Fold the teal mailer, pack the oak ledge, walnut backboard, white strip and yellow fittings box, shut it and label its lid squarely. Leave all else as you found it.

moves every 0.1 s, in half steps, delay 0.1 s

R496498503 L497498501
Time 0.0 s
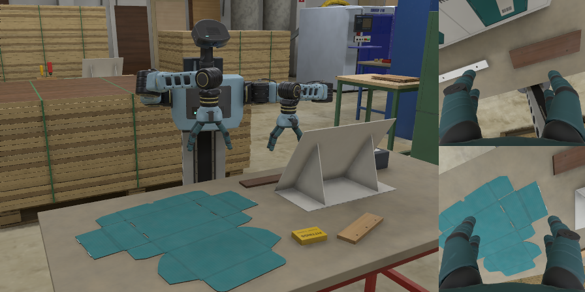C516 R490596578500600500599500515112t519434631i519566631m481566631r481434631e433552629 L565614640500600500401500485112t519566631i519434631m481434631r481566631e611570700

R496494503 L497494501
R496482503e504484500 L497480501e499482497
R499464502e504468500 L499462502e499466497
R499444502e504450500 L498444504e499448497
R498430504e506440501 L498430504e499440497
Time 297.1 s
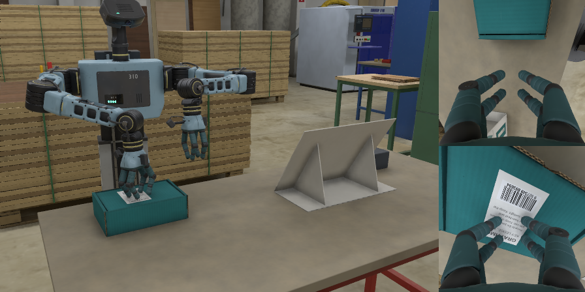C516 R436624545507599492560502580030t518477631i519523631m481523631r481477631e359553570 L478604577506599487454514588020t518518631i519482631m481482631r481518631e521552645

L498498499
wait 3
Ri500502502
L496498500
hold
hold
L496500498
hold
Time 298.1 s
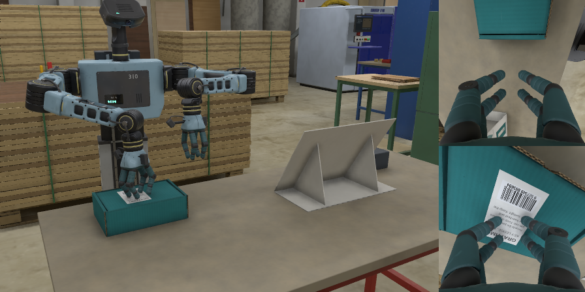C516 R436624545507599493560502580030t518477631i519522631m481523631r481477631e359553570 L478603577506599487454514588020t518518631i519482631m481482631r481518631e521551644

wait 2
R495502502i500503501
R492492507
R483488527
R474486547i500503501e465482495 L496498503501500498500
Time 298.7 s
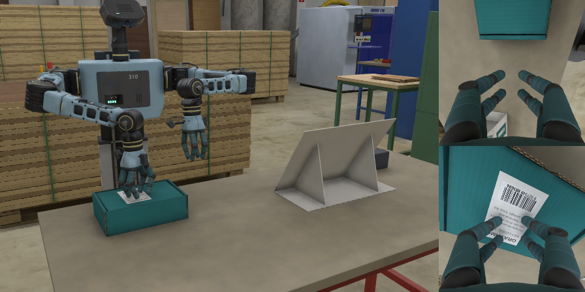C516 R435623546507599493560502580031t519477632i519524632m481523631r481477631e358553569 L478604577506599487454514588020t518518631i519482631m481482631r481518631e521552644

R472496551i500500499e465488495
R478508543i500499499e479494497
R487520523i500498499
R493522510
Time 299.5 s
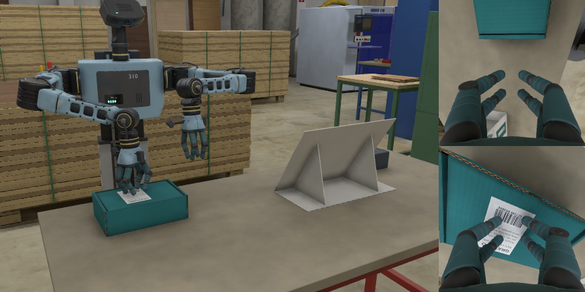C516 R431624553507599492560502580030t518477631i519523631m481523631r481477631e354551569 L478604577507599488454514588020t518518631i519482631m481482631r481518631e521551644

R497500501t500487500i500513501m500512500r500488500 Lt500512500i500488500m500488500r500512500
R495484502t500481499i500519500m500515500r500485500 L498498499t500520500i500480500m500480500r500520500
R486458498t500479499i500522500
R469432490t500490499i500515499
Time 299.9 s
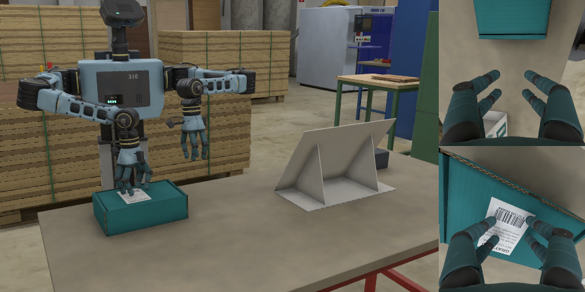C516 R431623553507599492560502580054t518464631i519534631m481533631r481467631e353551569 L478604577507599488454514588045t518531631i519470631m481470632r481530631e521551644

R433424478t500500501i500503500
R398430463t500504501i500497500e407464505
R370440452
R357444447t500502500i500496500
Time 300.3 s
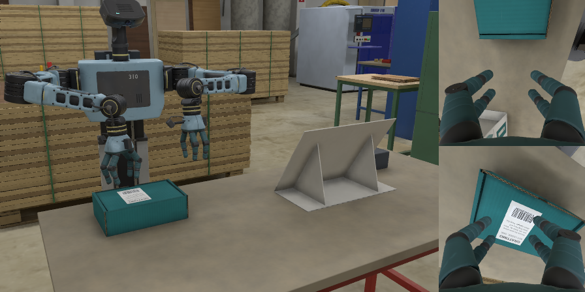C516 R418611548508599492560502580063t518461631i519540631m481538631r481462631e339545569 L478604577507599488454514588059t518538631i519462631m481463631r481538631e521552644

R357448447
R362450451
R381458458e414488533
R402464465
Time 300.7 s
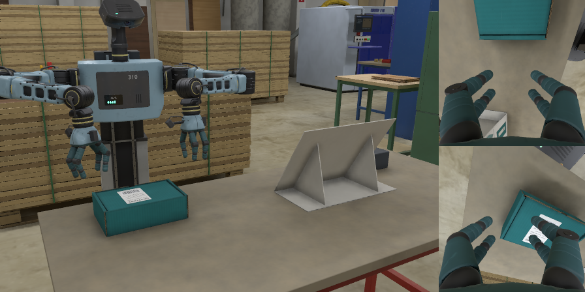C516 R396603540509599492560501580061t518462631i519538631m481538631r481462631e321543574 L478603577507599488454514588059t518538631i519462631m481463631r481538631e521552644

R430474476
R452482484
hold
hold
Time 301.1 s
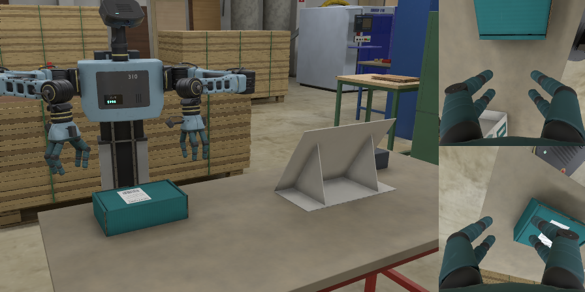C516 R387600536508599492560501580061t518462631i519538631m481538631r481462631e315542577 L478603577507599488454514588059t518538631i519462631m481463631r481538631e521551644

R496498500
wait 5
L500500504
L502500505
hold
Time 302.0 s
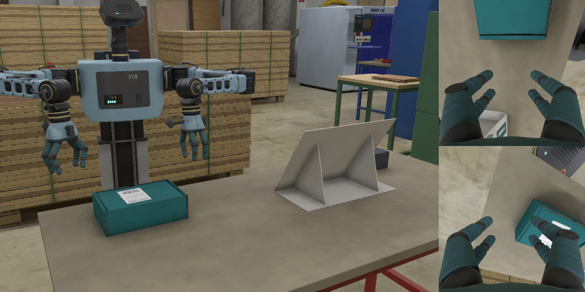C516 R386599536508599492560501580061t518462631i519538631m481538631r481462631e315542577 L478603577507599488454514588059t518538631i519462631m481463631r481538631e521551644

hold
hold
hold
hold
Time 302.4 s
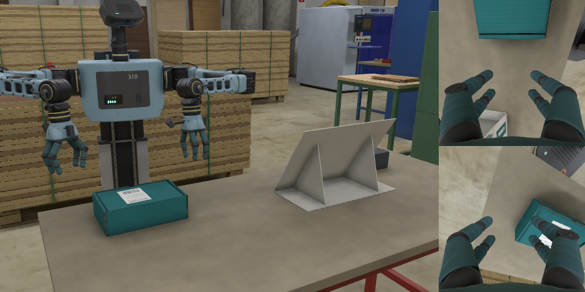C516 R386599536508599492560501580061t518462631i519538631m481538631r481462631e315542577 L478604577507599488454514588059t518538631i519462631m481463631r481538631e521551644

hold
hold
hold
hold
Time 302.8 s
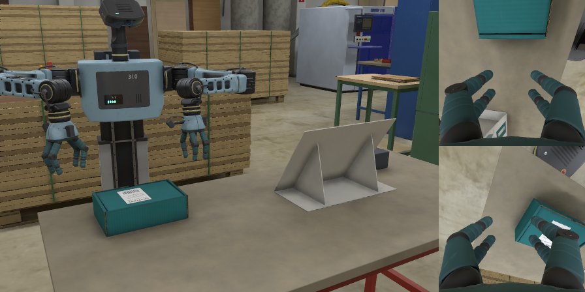C516 R386599536508599492560501580061t518462631i519538631m481538631r481462631e315542577 L478604577507599488454514588059t518538631i519462631m481463631r481538631e521551644

hold
hold
hold
hold
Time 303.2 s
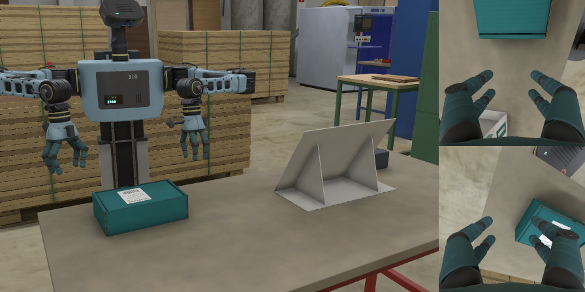C516 R386599536508599492560501580061t518462631i519538631m481538631r481462631e315542577 L478604577507599488454514588059t518538631i519462631m481463631r481538631e521551644

done
